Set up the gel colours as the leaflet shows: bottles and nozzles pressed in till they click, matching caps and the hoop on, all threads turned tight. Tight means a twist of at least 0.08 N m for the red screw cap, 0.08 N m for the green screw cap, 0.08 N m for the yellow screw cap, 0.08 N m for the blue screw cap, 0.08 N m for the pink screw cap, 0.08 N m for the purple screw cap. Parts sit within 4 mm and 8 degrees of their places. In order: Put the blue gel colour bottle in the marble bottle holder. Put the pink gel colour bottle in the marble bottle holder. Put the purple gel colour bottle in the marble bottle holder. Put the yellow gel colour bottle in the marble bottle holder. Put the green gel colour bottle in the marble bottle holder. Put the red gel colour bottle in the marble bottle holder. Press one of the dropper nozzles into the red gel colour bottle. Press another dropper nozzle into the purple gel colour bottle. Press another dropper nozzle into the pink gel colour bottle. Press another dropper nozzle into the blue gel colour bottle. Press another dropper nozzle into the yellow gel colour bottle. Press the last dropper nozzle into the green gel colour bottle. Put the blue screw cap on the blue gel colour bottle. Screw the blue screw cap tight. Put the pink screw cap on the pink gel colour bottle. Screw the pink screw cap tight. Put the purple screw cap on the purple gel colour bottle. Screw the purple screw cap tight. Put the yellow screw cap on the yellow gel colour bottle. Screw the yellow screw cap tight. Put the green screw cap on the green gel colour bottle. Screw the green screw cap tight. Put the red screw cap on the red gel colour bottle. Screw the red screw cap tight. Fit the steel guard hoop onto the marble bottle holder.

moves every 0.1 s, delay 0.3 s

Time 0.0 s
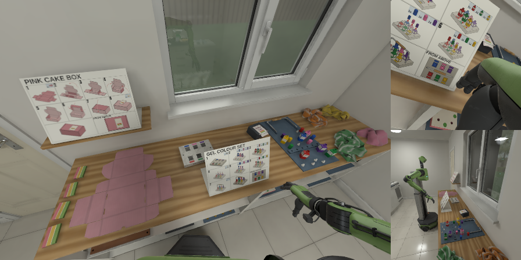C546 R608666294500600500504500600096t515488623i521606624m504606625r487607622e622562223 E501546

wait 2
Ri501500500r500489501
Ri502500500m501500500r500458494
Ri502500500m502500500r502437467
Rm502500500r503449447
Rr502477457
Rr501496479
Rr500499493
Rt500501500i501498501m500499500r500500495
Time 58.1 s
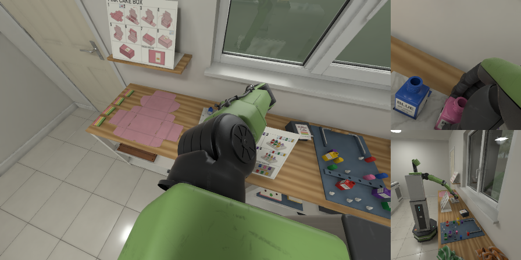C556 R543678410478597508527498596028t516526625i524570625m506569625r490541560e553577335 E428556

Rt500498500i501502500m501502500
R500498500t500498500i500503500m501504500
R500493500499500500500t501497500i500504500m500504500
R500486501498500499500t500494500i500505500m500505500r500499503
R500481500496500499500t500495500i500503500r500499504
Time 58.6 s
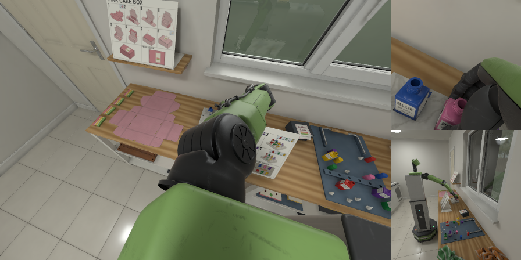C556 R543677411478597509527497596033t515523625i524572625m507571626r490541561e553577336 E428556

R500481500494500500500t499497500r500500504
R500483500491498503500
R500485501488495506500t500497500i500503500m500503500r500500502
R501485502488493508500t500496500i500504500m500504500
R500483503489493508500
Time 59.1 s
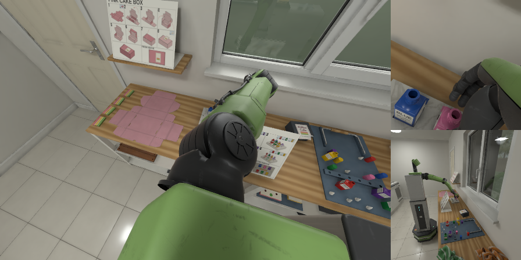C556 R543670411478598502527504596044t515517625i524576625m507576626r490540565e550564342 E428556

R495485504493496507500
R491489504496498504500
R492494503
R497498501500500501500
R500500500
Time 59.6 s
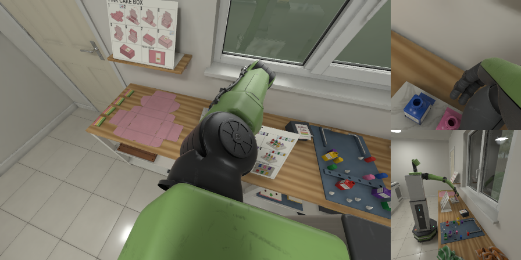C556 R541662412467593483516523596051t515514625i524580625m507580626r490540566e548562344 E428556

hold
hold
hold
B499500500
B495500500
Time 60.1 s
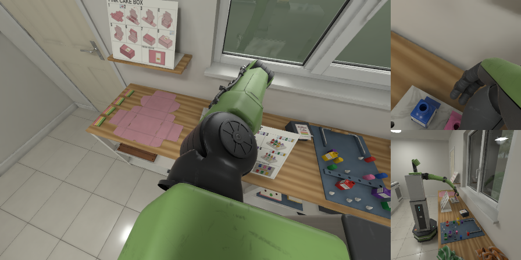C556 R540661413466592483516524596051t515514625i524580625m507580626r490540566e547562344 E428556

B490500500
B484500500
R502499499500500500500 B479500500
R501499499 B473500500
B468500501
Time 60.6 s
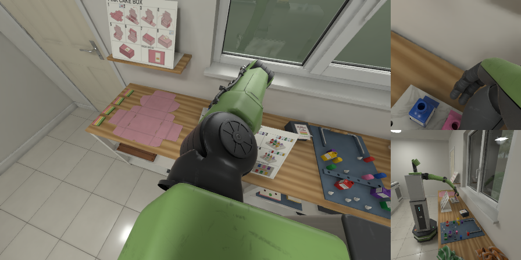C556 R540661413466592483516524596051t515514625i524580625m507580626r490540566e549562344 E428556

B463500501
B458500501
B453500501
B449500501
B445500501
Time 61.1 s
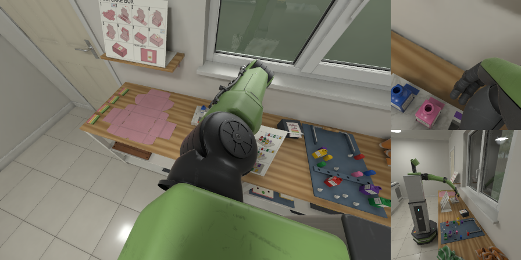C556 R540661413466592482516524596051t515514625i524580625m507580626r490540566e550562344 E428556

B441500500
B437500500
B434500501
B432500501
B429500501
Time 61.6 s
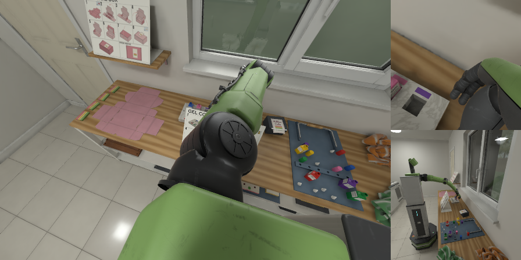C556 R540661413466592482516524596051t515514625i524580625m507580626r490540566e551562343 E428556

B427500501
B425500501
B423500501
B422500501
B422500501
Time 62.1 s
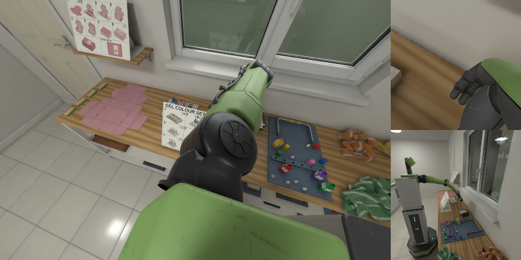C556 R540661413466592482516524596051t515514625i524580625m507580626r490540566e551562343 E428556

B422500501
B421500501
B422500502
B424500501
B425500501
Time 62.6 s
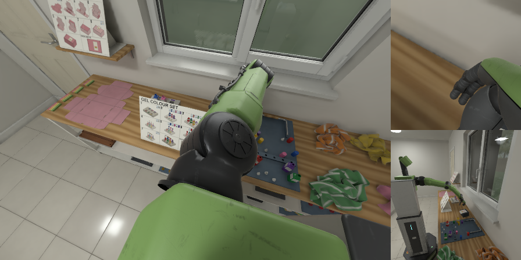C556 R540661413466592482516524596051t515514625i524580625m507580626r490540566e552562343 E428556

B427500501
B429500501
B431500501
B434500501
B437500501
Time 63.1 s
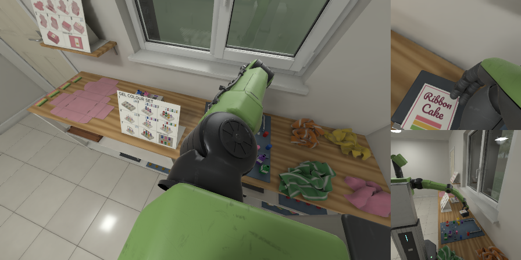C556 R540661413466592483516524596051t515514625i524580625m507580626r490540566e551562343 E428556

B441500501
B445500501
B449500501
B454500501
B458500500
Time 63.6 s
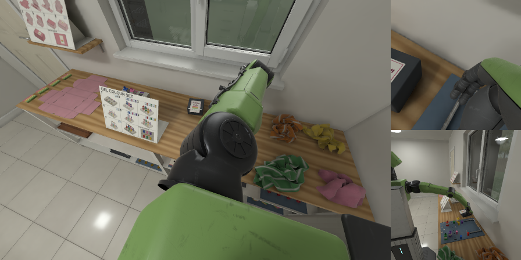C556 R540661413466592483516524596051t515514625i524580625m507580626r490540566e550562344 E428556

B463500500
B468500500
B473500501
B478500500
B484500500
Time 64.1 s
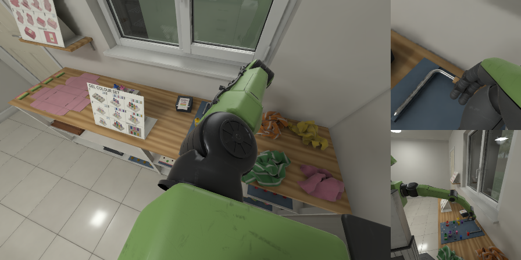C556 R540661413466592483516524596051t515514625i524580625m507580626r490540566e549562344 E428556

B490500500
hold
hold
hold
hold
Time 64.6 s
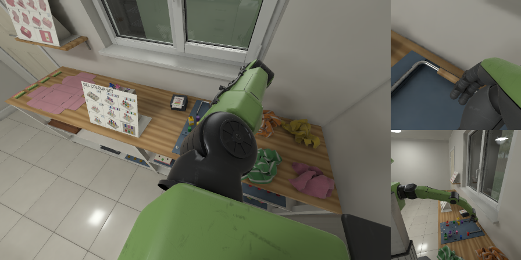C556 R540661413466592483516524596051t515514625i524580625m507580626r490540566e547562345 E428556

hold
R498508495502502499500
R495516490503504498500
R491523483504507497500
R487524478505508496500
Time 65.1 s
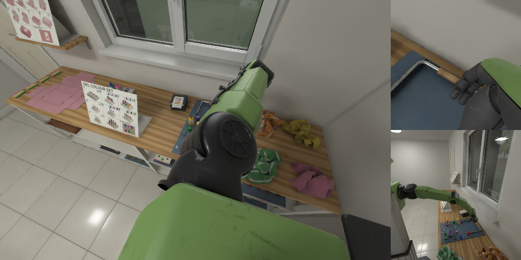C556 R540661413466592483516524596051t515514625i524580625m507580626r490540566e548562344 E428556

R485523473506508496500
R483519470506508496500
R481515467506509496500
R481510464506508497500
R482505461505508497500
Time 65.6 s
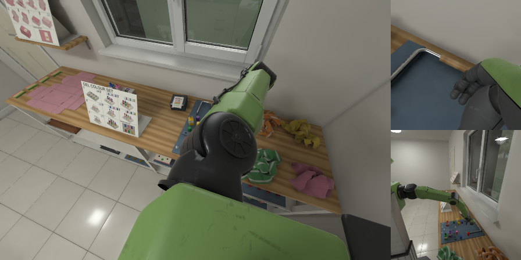C556 R534673403470595495529514595051t515514625i524580625m507580626r490540566e550563342 E428556

R484501459505508497500
R486497457505509497500
R488493454505509497500
R492488452504509496500
R496485451503510496500
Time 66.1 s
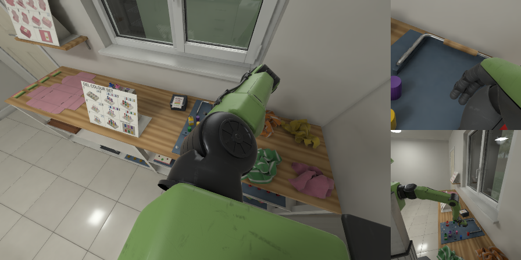C556 R525677384477597509544503590051t515514625i524580625m507580626r490540566e553565340 E428556

R502483449503511496500
R507481448502512495500
R511482452501511494500
R513486459500510494500
R512491470499508496500
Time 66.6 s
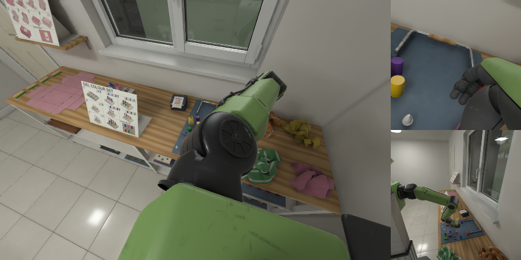C556 R522669359486597519559493580051t515514625i524580625m507580626r490540566e560568334 E428556

R509494480499506497500
R506498490
R502500496
hold
hold
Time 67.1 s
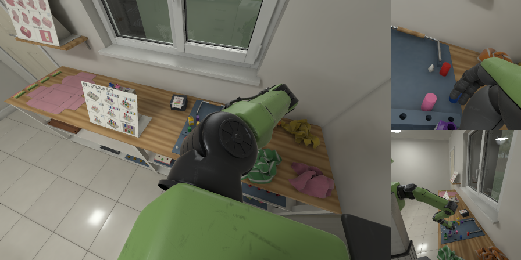C556 R528663343496598520570488571051t515514625i524580625m507580626r490540566e566572326 E428556

R500508500498499502500
R501517501496498503500
R501523501495498504500
R501525501494499504500
R501522500496500503500
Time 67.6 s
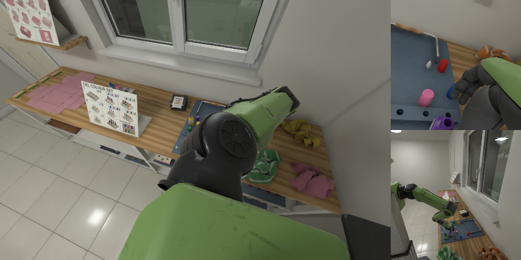C556 R528667342494598517569492572051t515514625i524580625m507580626r490540566e567573325 E428556

R500518500497500501500t500504500i500496500m500496500
R500513500498500500500t500509499i499496500m499496499r500500499
R499509500t500503500r500501500
R500505500i500499500m500499500r500501500
Rt500498500r500500501
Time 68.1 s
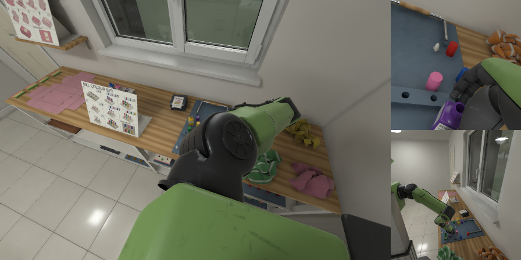C556 R528677342490599510569500573045t515517625i524577625m507577625r490540566e568579319 E428556

R500500500500500500500
Rt500504500i500496500m500496500
Rt500505500i500495500m500495500
Rt500505500i500495500m500495500
Rt500505500i500495500m500495500
Rt500504500i500495500m500495500
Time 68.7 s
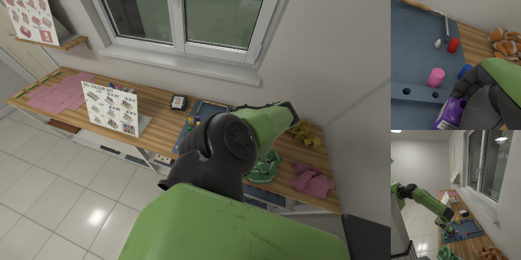C556 R528679342490599509569500572040t515519625i524574625m506575625r490540567e568581318 E428556

Rt500507498i499496499m500496498r500500499
Rt502523493i498490497m499490496r500500497
Rt504535486i498484494m499485493
Rt503532488i498485495m499486494r500500497
Ri499484496m500485495r500500497
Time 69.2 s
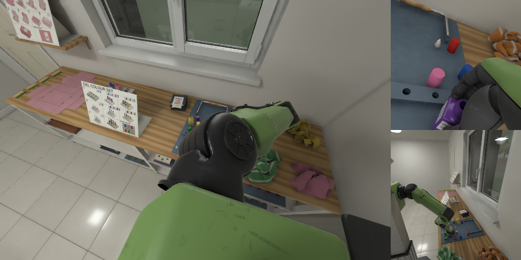C556 R528679342490599509569500573030t515524624i524569625m507569625r490540566e568581318 E428556

Rr500500497
Rt502528490r500500497
Rt502525492i498486496m499486495r500500497
R500498499t502520494i498489497m499489496
R500490499501500500500t502517496i498491498m499491497r500501497
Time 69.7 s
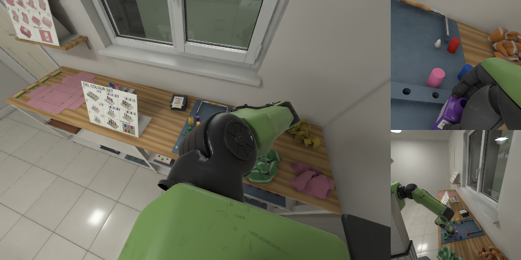C556 R528679342490599509569500573028t515526624i524569625m507570625r490540561e568581318 E428556

R500480501503499500500t501515496i499492498m499492497
R497471506506499498500t501514496
R492467513509498496500m500493498r500501499
R485476530510494496500t502518495i499491497m500491497
R480488547509490499500t502522494i499489497m500490497r500502499
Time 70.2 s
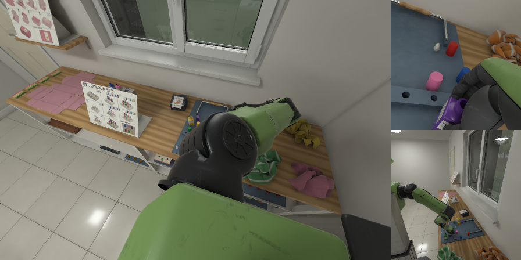C556 R528673343490599512568498573029t515525624i523569625m506569625r490541557e567575323 E428556

R479500559506488502500t502525493i499488497m499488496
R482506561503487503500t503526492i499487497
R488509561501488503500
R494510559499489504500t502524493m500488496
R502509555497491504500t502523493i498488497m500489496
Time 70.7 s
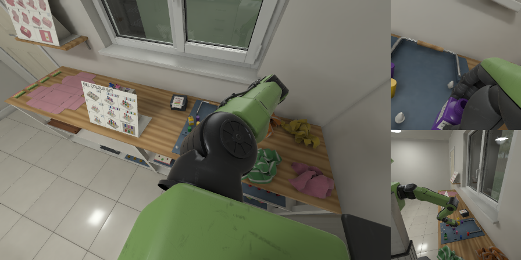C556 R520666364489596524557486581028t515525624i524569625m506569625r490543556e555566338 E428556

R508508550496492503500t502521493i498489497
R514505546495493503500t502520494i499490497m500491497
R518503542494494503500t502519495i499491498
R523499538494494503500
R526496533493494503500m499491497
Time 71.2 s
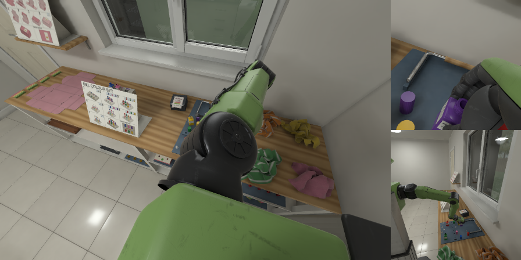C556 R520671392479596518543492590028t515525624i523569625m506569625r490544556e548562344 E428556

R529493529493495503500
R531489525493495503500
R533485522494495503500
R533481519494495503500
R530477515494495503500t502518495m500492497
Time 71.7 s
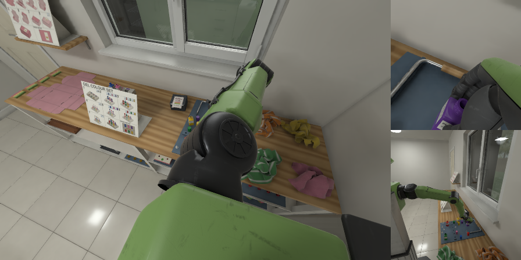C556 R533669409473596503533506594029t515525624i524569625m506569625r490544556e548562344 E428556

R526473512494495503500
R520474510495495502500
R513477507497496502500t501518495
R505487504498497501500
R501495501
